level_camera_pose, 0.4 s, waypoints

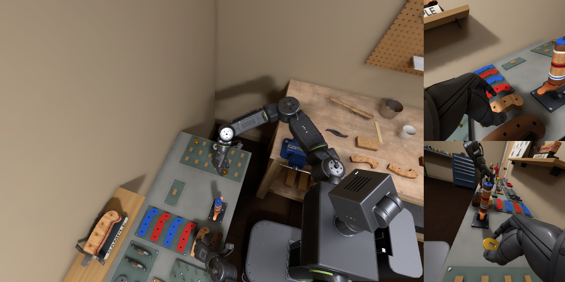R 54 1036 444, 30 91 -29, -67 -2 -74, 13, tips 13 20 104, 13 56 105, 5 36 54, -8 34 49, -18 33 44. L -35 1039 127, 10 92 39, 93 5 -37, 24, tips 13 -14 104, 13 -64 106, 6 -36 62, -8 -34 55, -18 -33 50. Base. Camera 1122, -1 86 51, 100 1 0
R513759361530591471433498426013t500500500i500500500m500500500r500500500l500500500 L491760282510592539593505463024t500500500i500500500m500500500r500500500l500500500 B500500500

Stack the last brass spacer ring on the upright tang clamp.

R511748350517591461410498456000t501514496i502485496m500500499r499501498l500501499 Lr500500499
